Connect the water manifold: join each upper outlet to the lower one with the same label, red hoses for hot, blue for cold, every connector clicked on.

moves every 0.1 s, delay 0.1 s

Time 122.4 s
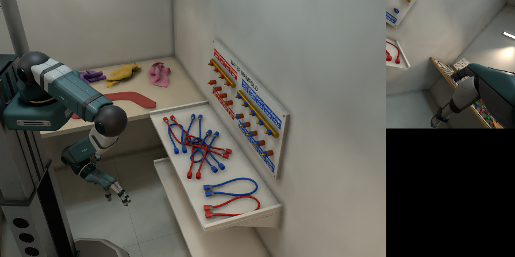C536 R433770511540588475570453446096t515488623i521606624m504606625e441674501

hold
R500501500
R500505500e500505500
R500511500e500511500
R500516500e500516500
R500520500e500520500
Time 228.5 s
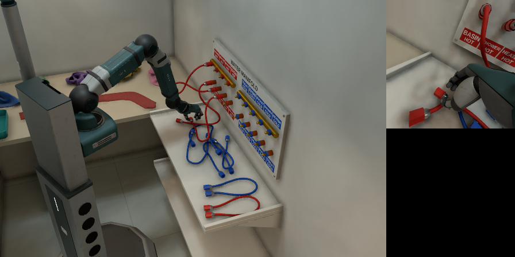C536 R500807694495595532593493537026t516527624i521567625m504570625e453678641

R499507503
Rt500499500
hold
R500500500
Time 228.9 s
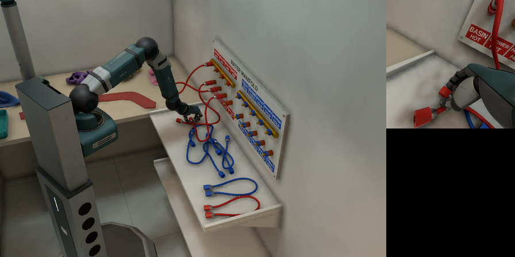C536 R499810696494595532592493538031t515524625i521570626m504570626e453681643

hold
Rt500505500i500496500m500496500
Rt500513500i500488500m500487500
Ri500488500
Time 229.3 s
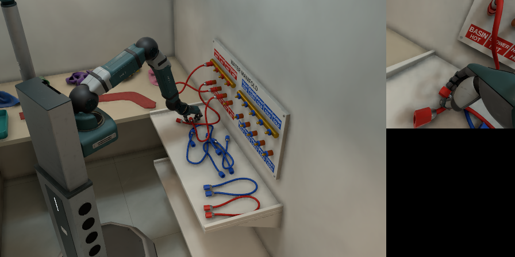C536 R499810696494595532592493538030t515525625i521569626m504570626e453681643

Ri500490499
Rt501515497i500485497m500492498
Rt501522495i500483496m500491497
Rt502528492
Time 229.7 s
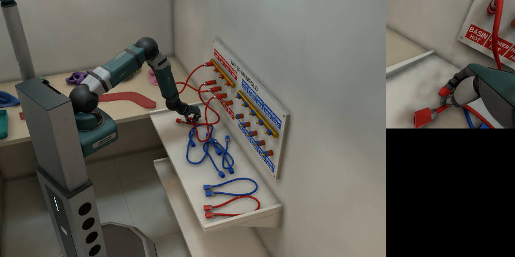C536 R500810696494595532592493538018t514529626i521562627m504560627e453681643

Rt503532489
Rt503532489i498484495
Rt503532488
hold
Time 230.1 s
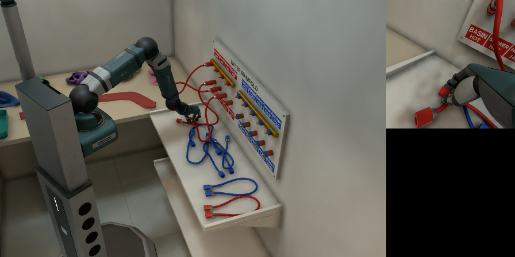C536 R499809696494595532592493538015t514531626i523562628m503560627e453681643

hold
hold
hold
R501490496501501500500
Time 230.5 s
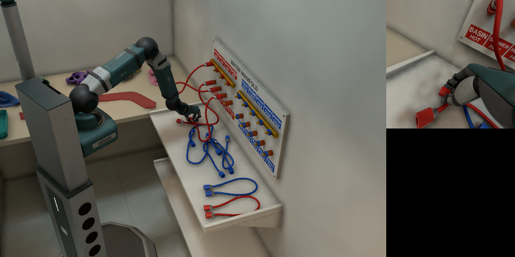C536 R499810696494595532592493538015t513532626i524563628m503561627e453681643

R502481490503504500500
R504478477507510501500
R506483464511516503500
R507492458515521505500
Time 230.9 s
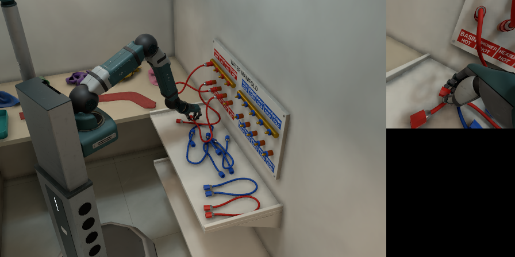C536 R500803692496593537595492531015t512532626i524562628m503562628e453676640

R508500457516522506500
R508499461516522507500
R508490467515522510500
R507476476512521515500
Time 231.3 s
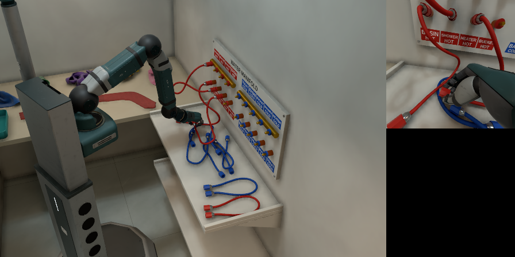C536 R504801675503582557600497499015t512532626i524562628m503562628e458674633

R506465485509519518500
R505455494507518520500
R505449500505518522500
R504446502503518523500
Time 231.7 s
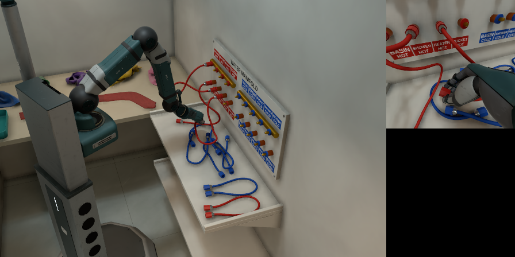C536 R506787669503574568593523472015t511533626i524562628m503562628e454660625

R504446503502518522500
R504446503501519521500
R504445505501520521500
R503443510501521520500
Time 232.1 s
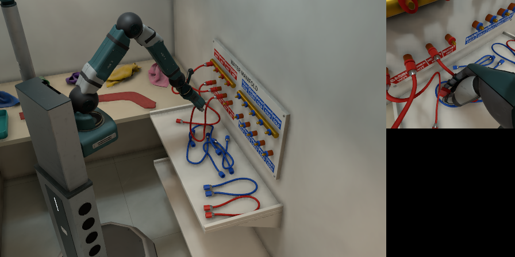C536 R508765670499571571570551450015t511533626i524562628m503562628e441644617

R502443515501522518500
R503444523501523515500
R506449529502522513500
R515463528501516508500
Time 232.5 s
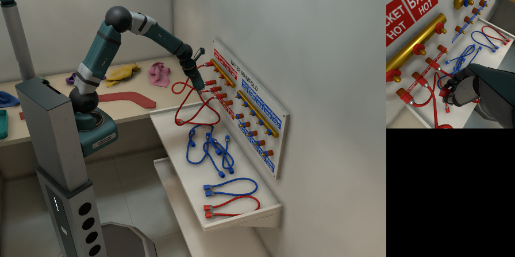C536 R509741675504570572536566434015t511533626i524562628m503563628e433638614

R523479522500510504500
R523492515500505502500
R517498509
R509499504
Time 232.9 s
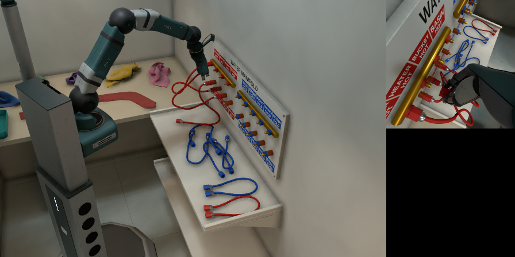C536 R517731685511570571518569430015t511533626i524562628m503563628e437642619

hold
hold
hold
R504500502500504502500
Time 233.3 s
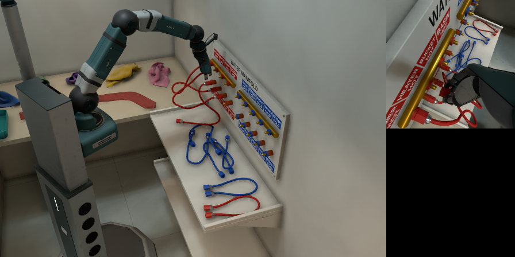C536 R519731686511570571518569430015t511533626i524562628m503563628e438643620

R509500504499507504500
R511500505499505504500
R511500504499502502500
R509499503499501501500
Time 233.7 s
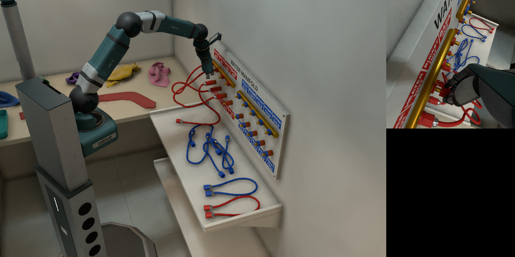C536 R523731687512571569510568428015t511533625i524562628m503563628e441646622

R509499503499502502500
R511499505499505504500
R512499506498507505500
R512498507498507505500t512504499
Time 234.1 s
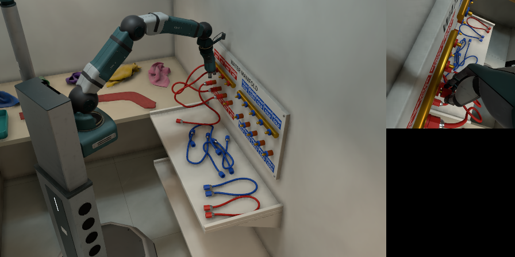C536 R526730688512573567503567426014t506535624i523562628m503566629e445651624

R512498507498506504500t521505498i498484495m501485495
R511499506t527508496i498483495m501486495
Rt527515493
Rt522522490
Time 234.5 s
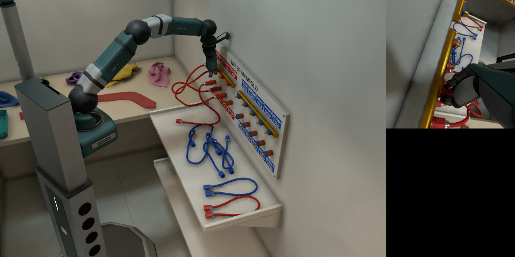C536 R527730689512576563495564423018t518530625i524561628m502565628e449656627

Rt517527489
hold
R508499504t491511499
R504500502502498497500t487516497
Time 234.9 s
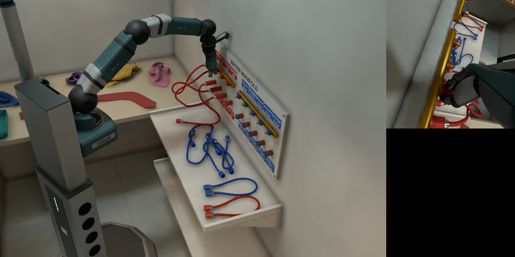C536 R527730689512576564496564424018t520532625i524562628m502566629e449656627

R500501500504495494500t485521495
R496501500504494493500t490526492
R495500499503495495500t497530489
R496500499501497497500t502526491
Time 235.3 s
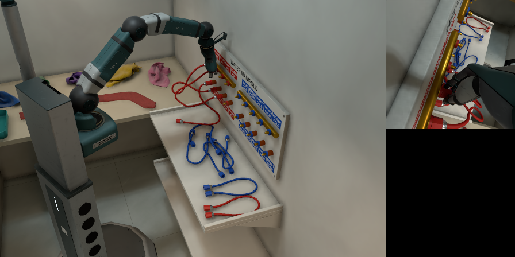C536 R527731688513573567504567426015t508532626i524561628m502564628e446652624

hold
R497499501
hold
Rt505503499i498488497m501491497
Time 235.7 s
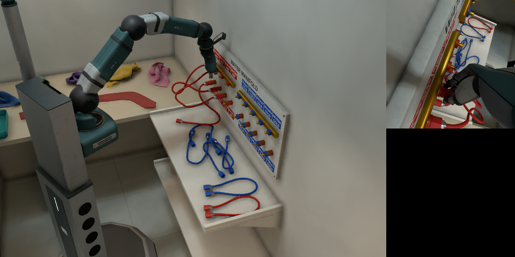C536 R527731688513572568506568427015t509533626i525561628m503564628e444650624

R497499500t502501500i499496499m500497499
Rt499499500i500501500m500501500
Rt497499500i500503500m500504500
Rt498497499i500505499m500506499
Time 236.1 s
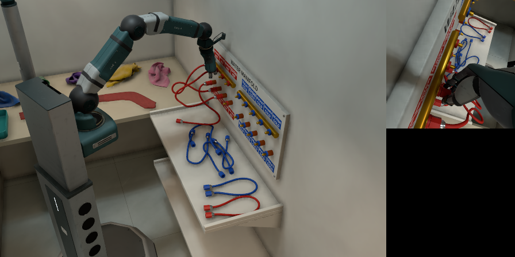C536 R526731688513572568507568427019t511530626i525563628m503565628e444650623

R499500500t502488498i499515497m501514497
Rt504490498i498515496m501509497
R500500500500500500500t504494499i496507498m501502499
Rt503500500i497498500m500497500
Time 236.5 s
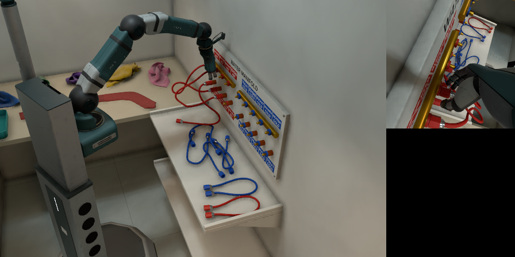C536 R526731688513572568507568427041t513520625i523577625m504575626e444650623

Rm500496500
hold
Ri500498500
R500499498
R497495489
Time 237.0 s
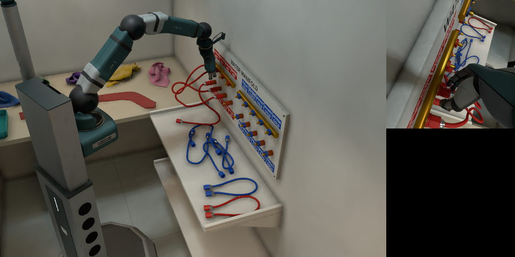C536 R526730688513572568507568427036t514522625i521572626m504572626e444650624

R494492477499499499500
R496499460498495499500
R501511449497491498500
R508525444497488498500
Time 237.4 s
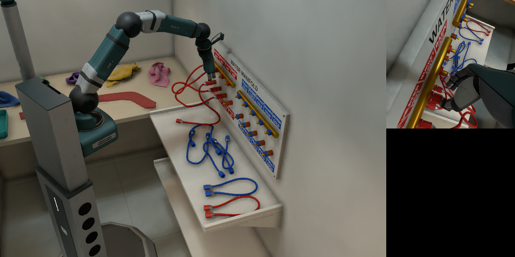C536 R524729679512573568510567427035t514522625i521571626m504572626e441645618

R513533445496487497500
R516536446496486496500
R516536445497486494500
R517534443497487491500
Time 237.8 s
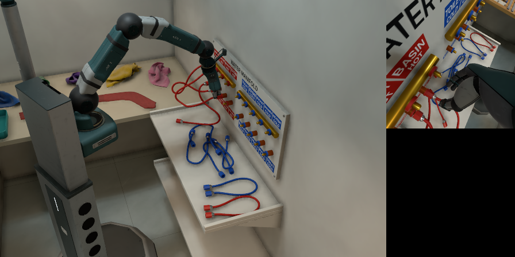C536 R528741656502576565527563427035t514522625i521571626m504572626e444644610

R517532443497487488500
R518531443496487485500
R519529442495488484500
R519529441493488483500
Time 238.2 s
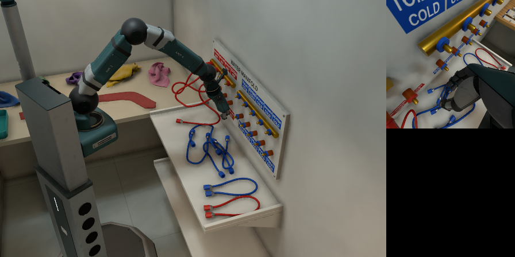C536 R535755633502578562550553431035t514522625i521571626m504572626e449646602

R518529441491488483500
R518529442489489483500
R519528442487489483500
R518528442485489483500
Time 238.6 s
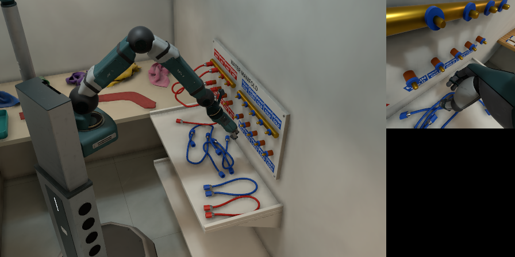C536 R543768609512584553572530437035t514522625i521571626m504572626e456650593

R518529442483490484500
R519529443482491485500
R519529444480491486500
R519529444478490487500
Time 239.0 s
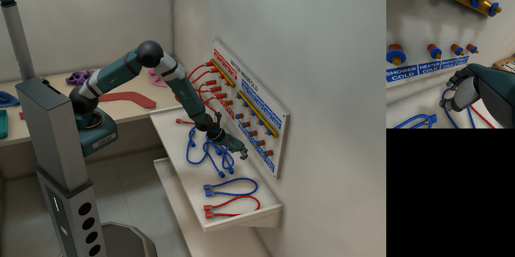C536 R552780585524590535584498446035t514522625i521571626m504572626e465661583

R519529445476490489500
R519528448475491492500
R517526454476491495500
R514521464481493497500
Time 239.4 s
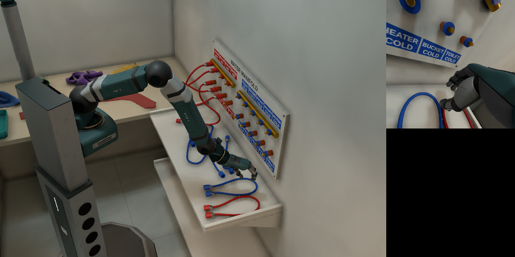C536 R560792562535593508588470464035t514522625i521571626m504572626e472676573

R510514475486496498500
R506507486493498498500
hold
R500500499
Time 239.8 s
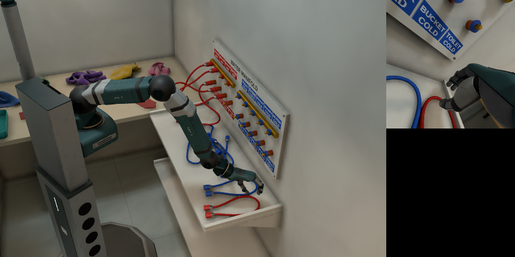C536 R565799550538592491589461478035t514522625i521571626m504572626e474686568

hold
R500502500
R500512500499500500500
R499523500
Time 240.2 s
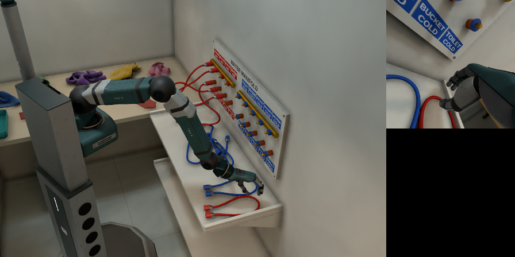C536 R565800550538592491589460478035t514522625i521571626m504572626e474686568

R497524506500499500500
R494518513500498500500
R491509521500497500500
R490503526500496500500
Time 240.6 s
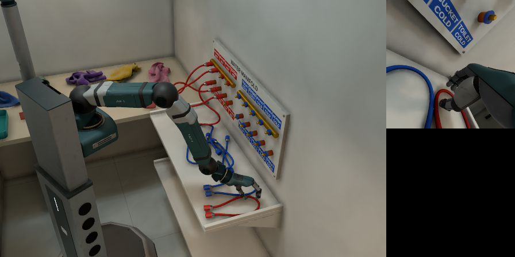C536 R563808554539592491590460480035t514522625i521571626m504572626e476693569

R489501528500496500500t501500500
R488501529500495500500
R486501528500496500500
R484500527500496500500t502499500
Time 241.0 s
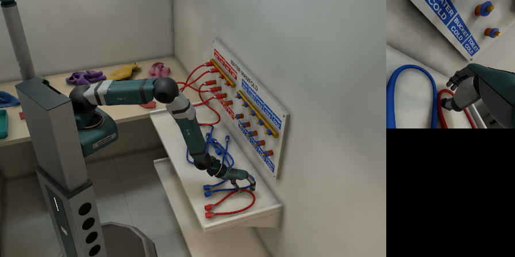C536 R557809567539592494591460486033t514524625i521571626m504572626e477690575

R483500526500496500500
R482500525500496500500t502498500
R480501524500496501500
R479500523500496501500
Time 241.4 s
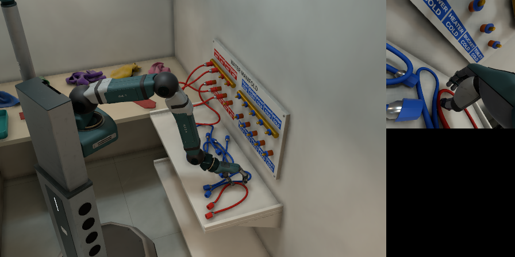C536 R550808576540592496591460491034t515523624i521571626m504572626e477688579

R477500521500497500500t501498500
R477500520500497500500
R478496518500497500500t501498500
R480490516500497500500
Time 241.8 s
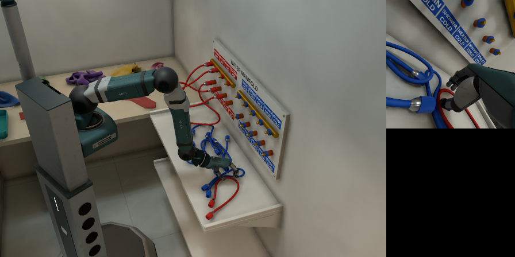C536 R541808584539592498592461496034t515522624i521571626m504572626e476685583

R488481510
R495476503499499502500
R499482497490494510500
R497493492481487518500
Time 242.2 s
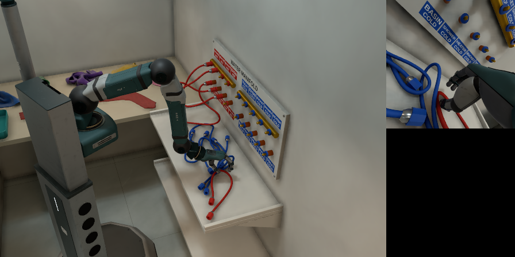C536 R536801587537593497593463500036t516521624i521571626m504572626e474677585

R496499489477483522500t499501500
R495500488478480523500
R495500489480478523500
R495501489482477523500
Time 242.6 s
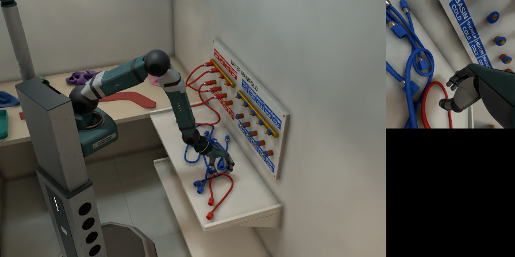C536 R534800582512595473595497532035t515522624i521571626m504572626e469668585

R495501488484475523500
R494501488486474523500
R493502488488473523500
R493502487491472523500
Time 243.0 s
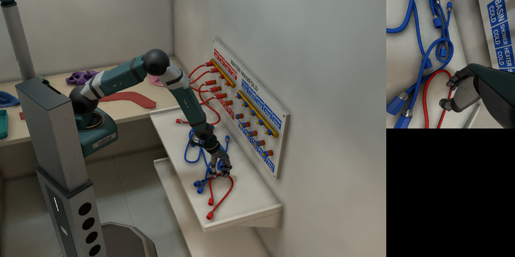C536 R530801575494587450567540562035t515522624i521571626m504572626e469668584

R493502487493471523500
R492501486496471523500
R492501486498470523500
R492501485501470523500
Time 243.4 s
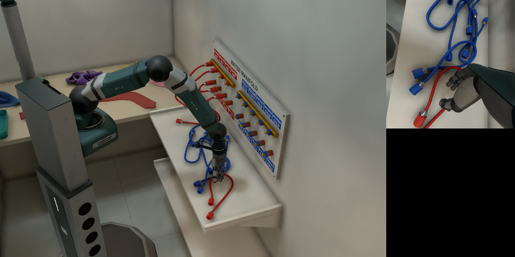C536 R527801570491581441526559577035t515522624i521571626m504572626e471673582

R492501485504471523500
R492501485507471523500
R492501485510471522500
R492500485513473522500
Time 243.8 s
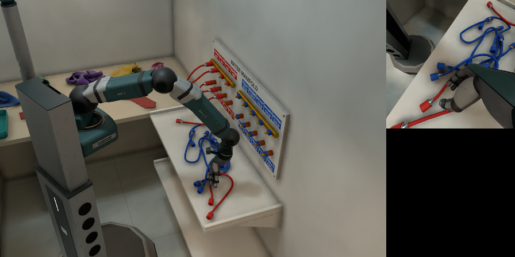C536 R524801563490582443472553580035t515522624i521571626m504572626e475683579

R492500485515474521500
R492500485518475520500
R493500486520478519500
R495501487520481518500
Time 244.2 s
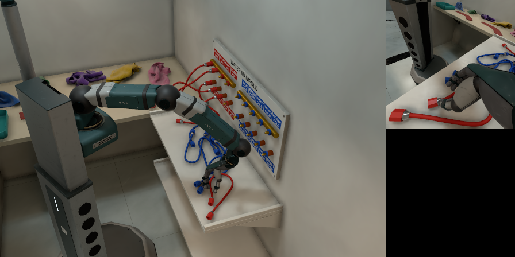C536 R521801557483590459432520570035t515522624i521571626m504572626e478699574

R496501490517486513500
R496501494512491509500
R498500498506496505500
R499501501502498502500
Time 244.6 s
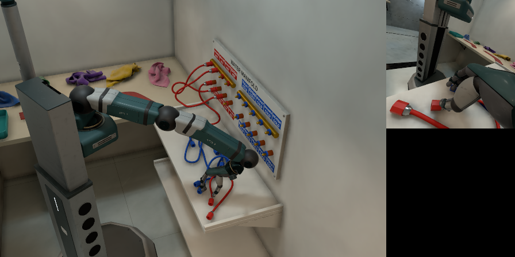C536 R519801553473593476419491558035t515522624i521571626m504572626e477723570

hold
R500500501
R500500500498501499500i500499500m500499500
R500500500491507495500t500507499i500495499m500497499
